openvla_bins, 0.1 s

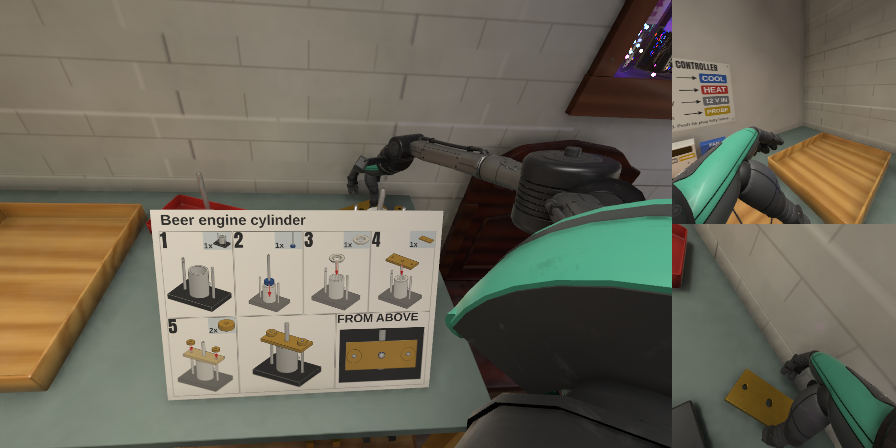R 71 -73 854, -6 75 66, -51 -59 62, 76, tips 15 1 124, 24 92 126, 6 92 125, -10 40 66, -21 39 59. L -500 187 275, -13 2 99, 84 53 10, 96, tips 15 12 123, 21 -106 124, 4 -106 125, -13 -107 122, -28 -104 102. Base. Head -41 37. Camera 556, 6 -75 -66

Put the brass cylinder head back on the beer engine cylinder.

128 128 128 128 128 128 202 128 128 128 128 128 128 128 128 128 128 128 128 128 128 128 128 128 128 128 128 128 255 128 128 128 128 128 128 128 128 128 128 128 128 128 128 128 128 128 128 128 128
